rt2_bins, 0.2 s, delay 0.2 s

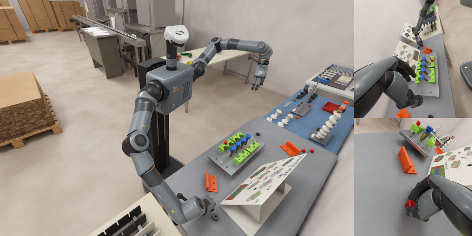R 544 -339 23, 1 -1 -100, 21 98 -1, 18, tips 17 30 124, 25 65 124, 6 64 124, -13 40 66. L 450 378 410, 0 0 -100, -34 94 0, 47, tips 17 -15 124, 26 -78 124, 6 -78 125, -13 -40 66. Base. Camera 661 -733 898, -48 63 -61, 78 62 2

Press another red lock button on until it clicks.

0 128 128 130 128 128 128 251 128 133 127 128 126 127 128 128 128 128 128 127 128 128 128 128 128 128 131 128 128 128 128 128 128 128 128 128 128 128 128 128 128 128
